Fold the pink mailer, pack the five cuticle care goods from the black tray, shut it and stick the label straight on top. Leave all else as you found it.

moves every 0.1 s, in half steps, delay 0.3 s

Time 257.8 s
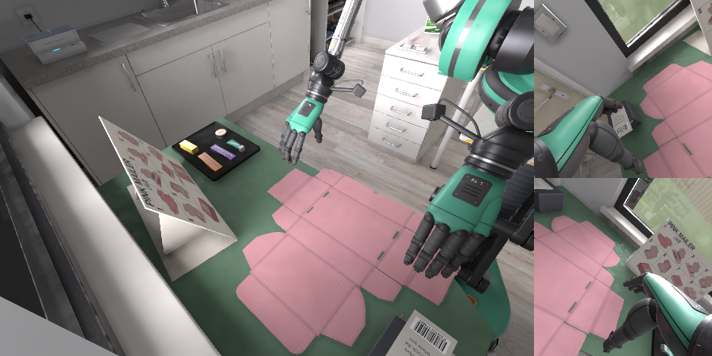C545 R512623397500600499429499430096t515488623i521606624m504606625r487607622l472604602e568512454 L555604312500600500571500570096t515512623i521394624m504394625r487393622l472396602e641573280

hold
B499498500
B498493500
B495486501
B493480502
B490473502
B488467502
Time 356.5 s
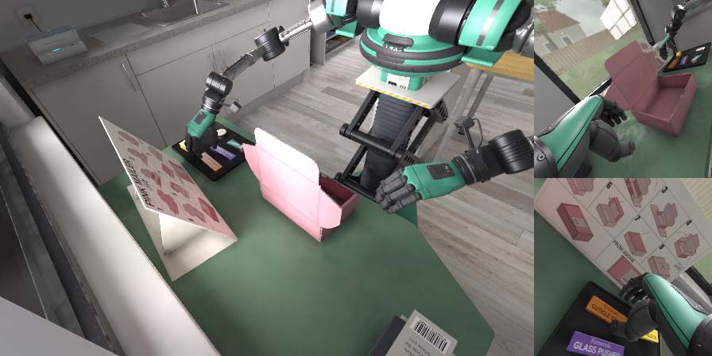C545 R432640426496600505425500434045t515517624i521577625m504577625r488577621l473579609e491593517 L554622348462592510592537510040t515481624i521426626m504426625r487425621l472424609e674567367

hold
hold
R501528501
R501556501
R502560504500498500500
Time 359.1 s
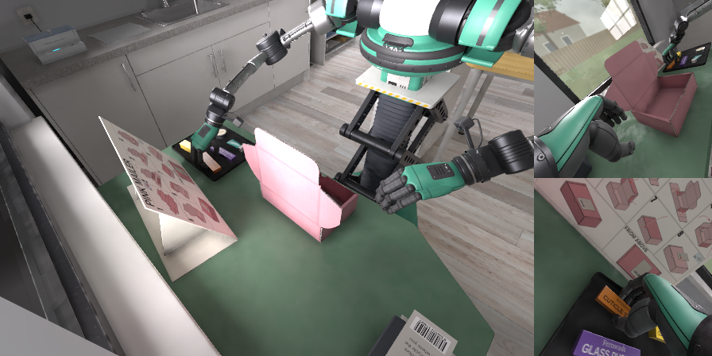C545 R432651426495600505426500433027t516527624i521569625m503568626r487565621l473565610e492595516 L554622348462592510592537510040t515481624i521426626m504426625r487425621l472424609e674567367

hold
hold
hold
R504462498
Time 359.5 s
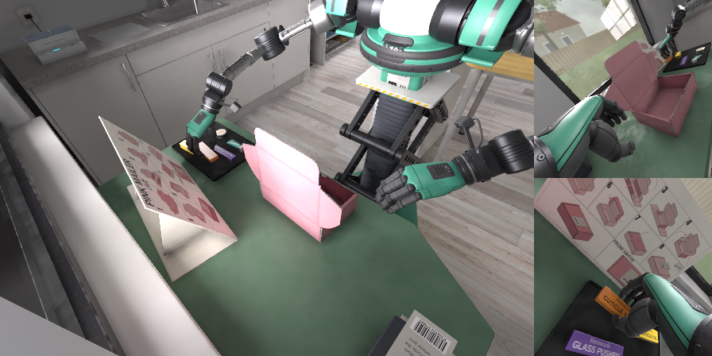C545 R432640426495600505426500433027t515526624i521569625m504568626r487565621l473565610e490592517 L555622348462592510592537510040t515481624i521426626m504426625r487425621l472424609e674567367

R514428500500496500500
R545426496500484500500
R578456493501470499500
R597478490501462499500
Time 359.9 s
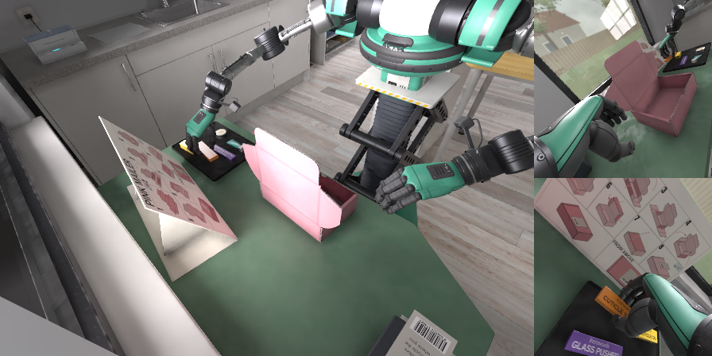C545 R432638426495600505426500433027t515526624i521569625m504568626r487565621l473565610e490592517 L554622348462592510592537510040t515481624i521426626m504426625r487425621l472424609e674567367

R600490490500460500500
R603496490501460499500e504492528
R603498490500460497500
R604496488500458497500
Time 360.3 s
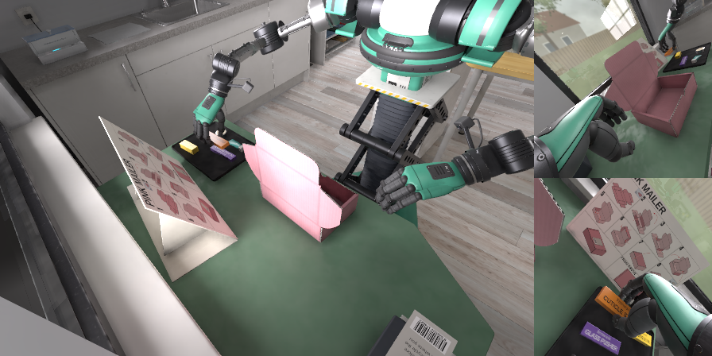C545 R445627425494600504438500421027t515526624i521569625m504568626r487565621l473565610e490589523 L554622348462592510592537510040t515481624i521426626m504426625r487425621l472424609e674567367

R604500488500458497500
R601498483501460499500
R595498474501460499500
R586498458500460497500
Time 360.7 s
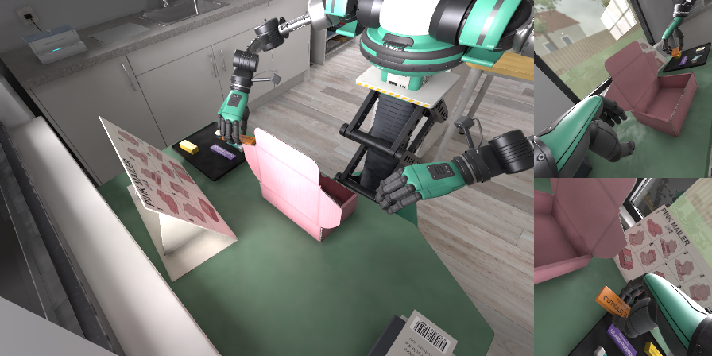C545 R466626422493600503463500407027t515526624i521569625m504568626r487565621l473565610e491588528 L554622348462592510592537510040t515481624i521426626m504426625r487425621l472424609e674567367

R576500442499460499500
R569502430499460499500
R564502423500460500500
R563502419500460500500
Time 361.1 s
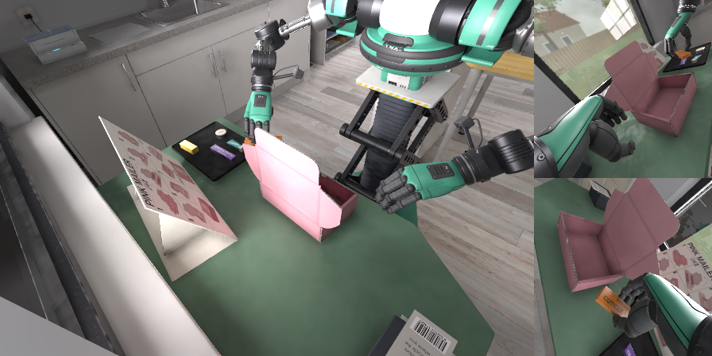C545 R487626415493600501494500400027t515526624i521569625m504568626r487565621l473565610e491591521 L554622348462592510592537510040t515481624i521426626m504426625r487425621l472424609e674567367

R563502419499460499500e506506409
R563502419499460499500
R561500420499462499500t499515496m500493497r500500501
R563500419499462499500
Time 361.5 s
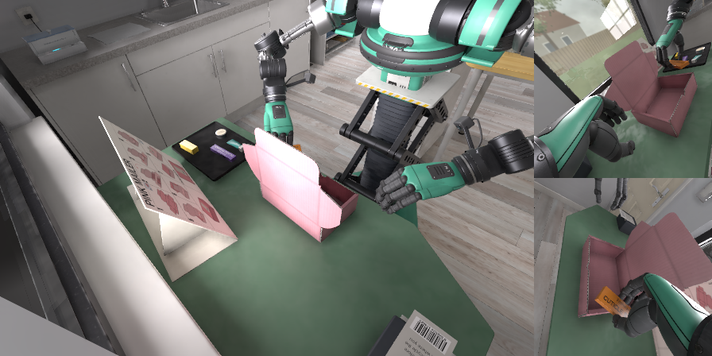C545 R498626401493600499519501402027t515526624i521569625m504568626r487565621l473565610e491594508 L554622348462592510592537510040t515481624i521426626m504426625r487425621l472424609e674567367

R561504420500460500500
R558516420499460501500i500492498r500498500
R553534426497464500500
R535564445499476499500
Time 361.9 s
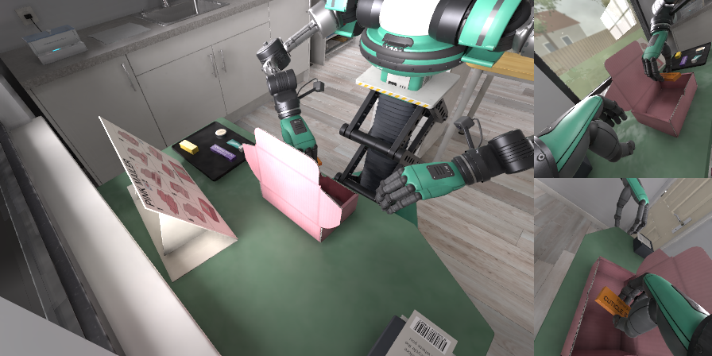C545 R511627385494600497545500411027t514526624i521568625m504568626r487566622l473565610e494595489 L554622348462592510592537510040t515481624i521426626m504426625r487425621l472424609e674567367

R515586470499488499500
R500592489
R496580496499500501500
R494564497
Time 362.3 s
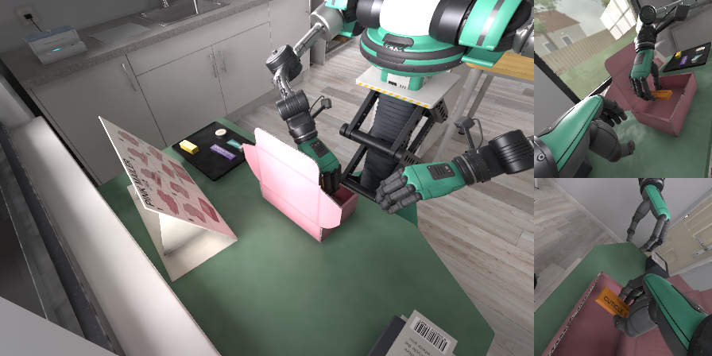C545 R522634370495600496566500425027t514526624i521568625m504568626r487565622l473565610e503595471 L555622348462592510592537511040t515481624i521426626m504426625r487425621l472424609e674567367

R496550499
R499530499
Rt501516496r501498499
R499504501
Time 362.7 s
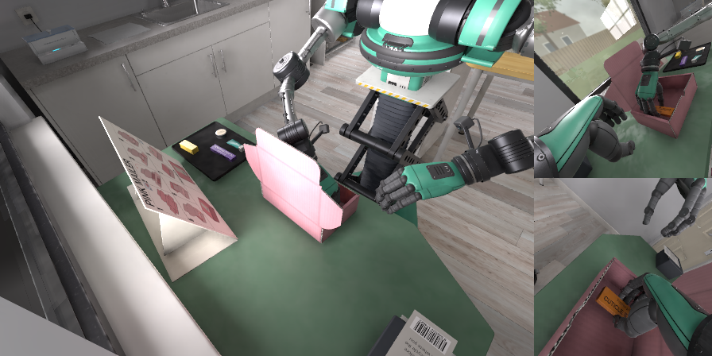C545 R521651368495600496567500426027t514526624i521568625m504568626r487565622l473565610e508601469 L554622348462592510592537510040t515481624i521426626m504426625r487425621l472424609e674567367

hold
Rt500512497i499494499m500496499r500500501
R499502501t500504499i500498500m500499500r500500501
R499500501t500499500i500501500m500501500r500501500l500501500
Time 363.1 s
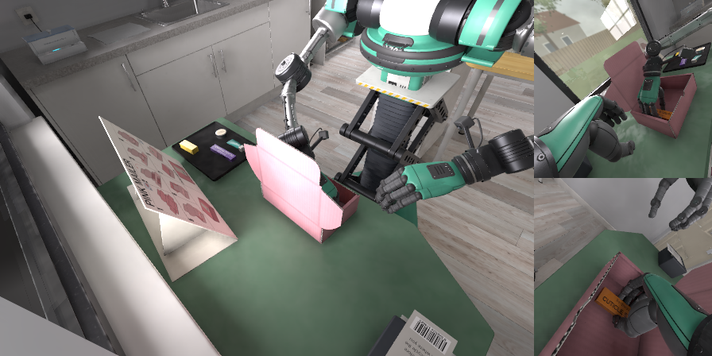C545 R521654367495600495567500426027t515526624i521568625m504567625r488565621l473565610e509601469 L555622348462592510592537510040t515481624i521426626m504426625r487425621l472424609e674567367

Rt500499500i500501500m500501500r500501500l500502500
R499492501t500499500i500502500m500502500r500502500l500503500
R500454500t500498500i500503500m500503500r500503500l500503500e483480501
R499410499t500495500i500506500m500506500r500507500l500507500e473466502
R495386506500504500500t500494500m500508500r500509500l500512500e468460508
